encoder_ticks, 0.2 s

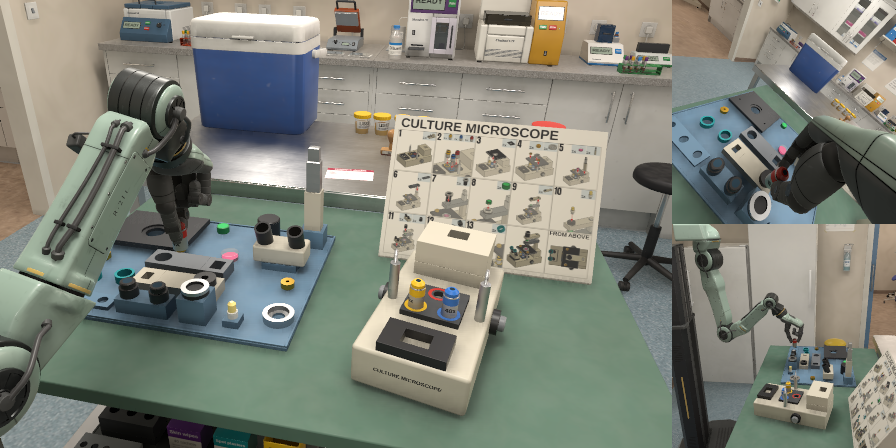R joints 26 5 128 15 -98 -18, 518 -136 171, 1 0 -100, 100 -2 1, 9, tips 19 37 148, 21 74 150, 9 54 76, -13 51 68. Torso joints 743. Camera -233 -367 561, 89 -2 -45, -1 -100 3
2345,2104,3504,2220,933,1842,9,19,37,148,21,74,150,9,54,76,-13,51,68,743

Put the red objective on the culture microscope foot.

2420,2149,3492,2241,893,1819,0,20,47,145,23,63,147,9,54,76,-13,51,68,743
